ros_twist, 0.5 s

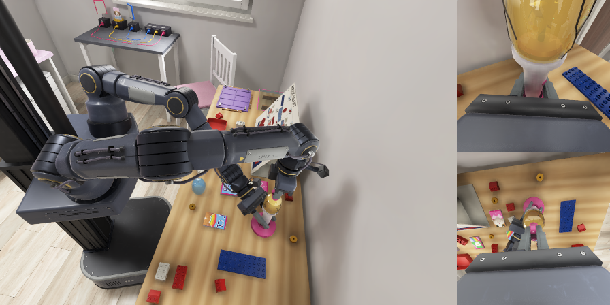R 630 -286 224, 0 0 -100, -34 -94 0, 11. L 640 -299 53, 53 -74 -41, -81 -58 0, 33. Base. Camera 368 -629 794, 18 67 -72, 98 -17 8

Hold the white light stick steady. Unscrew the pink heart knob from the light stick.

right_twist: {linear: {x: 0.000, y: 0.002, z: 0.001}, angular: {x: 0.00, y: 0.00, z: 0.66}}
right_gripper: {position: 0.044}
left_twist: {linear: {x: 0.000, y: 0.000, z: 0.000}, angular: {x: 0.00, y: 0.00, z: 0.00}}
left_gripper: {position: 0.000}
cmd_vel: {linear: {x: 0.000, y: 0.000}, angular: {z: 0.000}}
